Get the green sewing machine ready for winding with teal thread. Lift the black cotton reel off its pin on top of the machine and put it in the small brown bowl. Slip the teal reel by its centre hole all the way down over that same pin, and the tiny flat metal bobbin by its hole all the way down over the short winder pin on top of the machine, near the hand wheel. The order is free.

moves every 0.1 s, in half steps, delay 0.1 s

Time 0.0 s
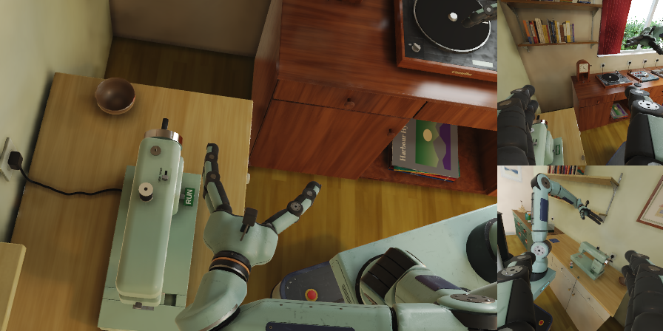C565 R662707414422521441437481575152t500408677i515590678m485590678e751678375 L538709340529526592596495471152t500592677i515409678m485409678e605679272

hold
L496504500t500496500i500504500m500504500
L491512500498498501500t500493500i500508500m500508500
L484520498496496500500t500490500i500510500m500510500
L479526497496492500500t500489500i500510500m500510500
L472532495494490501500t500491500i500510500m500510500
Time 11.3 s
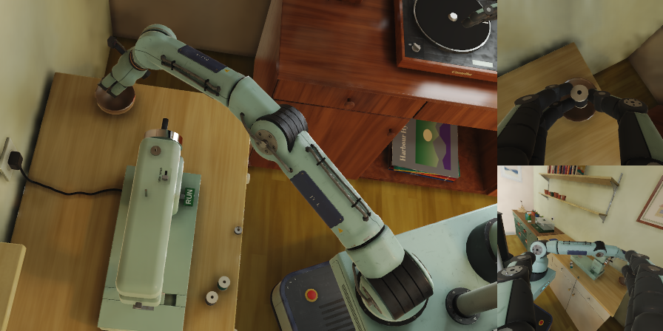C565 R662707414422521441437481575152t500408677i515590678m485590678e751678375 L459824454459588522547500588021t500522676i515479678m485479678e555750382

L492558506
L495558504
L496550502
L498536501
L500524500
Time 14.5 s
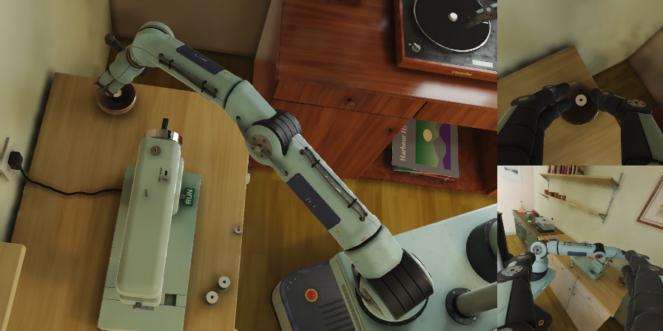C565 R662707414422521441437481575152t500408677i515590678m485590678e751678375 L457823455458588522547500588036t500530678i515472679m485472679e553754381

Lt500552497i500450498m500450498
Lt500538494
Li500478495m500478495
Lt500508497
hold
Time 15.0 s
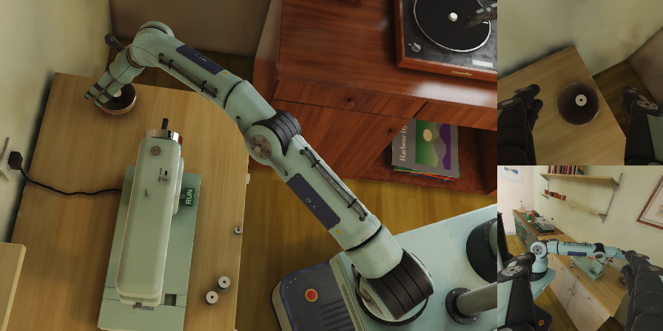C565 R662707414422521441437481575152t500408677i515590678m485590678e751678375 L457822455458588522547500588152t500589678i515415680m485415680e553754381

L502498499t500500499i500501499m500501499
L505488498499500498500t500495500i500505500m500505500
L511478495t500492500i500508500m500509500
L524474489497498499500t500490500i500510500m500510500
L538478483497496497500t500489500i500511500m500511500
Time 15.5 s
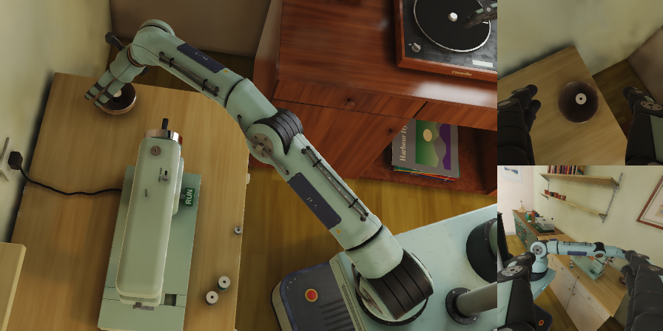C565 R662707414422521441437481575152t500408677i515590678m485590678e751678375 L458820455459589522547500588149t500587677i515415679m485415679e554751382

L553482476498494495500t500491500i500510500m500510500
L566488470497494493500t500493499i500510499m500510499
L573494467495494494500t500495499i500510499m500511499
L572498465495492494500t500494500i500510500m500511500
L572502465494490492500t500493500i500510500m500511500
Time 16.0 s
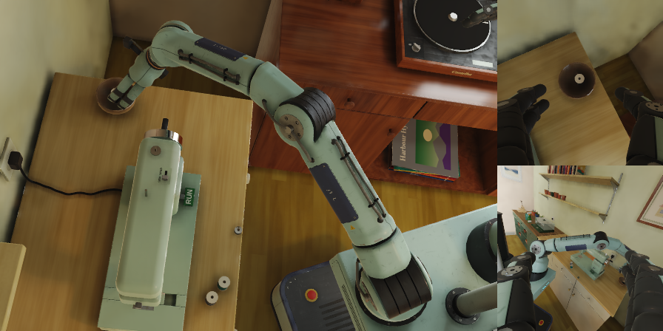C565 R662707414422521440437481575152t500408677i515590678m485590678e751678375 L472816448462591518543500590119t500573676i515432678m485432678e566729382

L572504465493490490500t500492500i500511500m500511500
L572506465493490490500t500491500i500512500m500511500
L572506465493490490500t500491500i500512500m500511500
L572508465493490490500t500491500i500512496m500512495
L570508466493490490500t500491500i500512491m500512490
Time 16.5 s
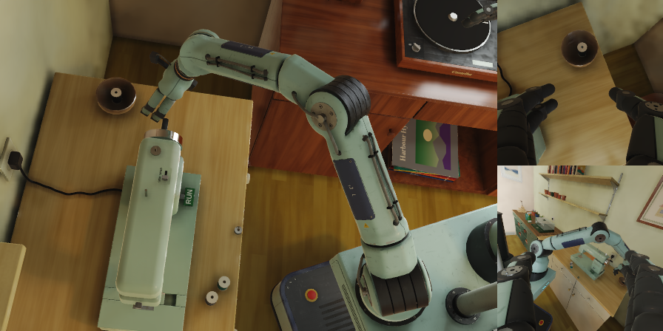C565 R662707414423521440437481575152t500408677i515590678m485590678e751678375 L492818438467594511535501593092t500562677i515448678m485448678e578715380

L569510464493490490500t500491500i500511487m500512486
L569508464493490490500t500491500i500510486m500510487
L569508462492490488500t500490494i500510490m500510491
L568508460492490488500t500490490i500510495m500510496
L563510454493492490500t500489485i500509498m500508498
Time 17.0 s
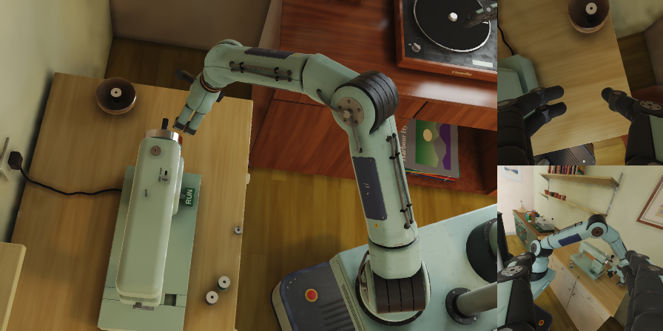C565 R662707414422521440437481575152t500408677i515590678m485590678e751678375 L511820428475597504527503596059t500548676i515466662m485467661e587706378

L561510450493492490500t500490487i500506500m500505500
L553508443493490490500t500490492m500503500
L543508434492490493500t500492496
L536508429492492493500t500493499i500501500
L531508427494494492500t500495500
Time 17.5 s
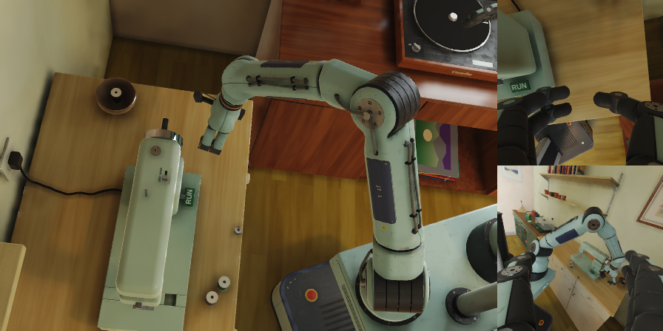C565 R662707414422521440437481575152t500408677i515590678m485590678e751678375 L526822414483598497519507598034t500532659i515475660m485475660e593699374

L529510428494492492500
L529510428492492493500t500498500
L529510428492494493500
L531512427495494494500
L530514425495494494500
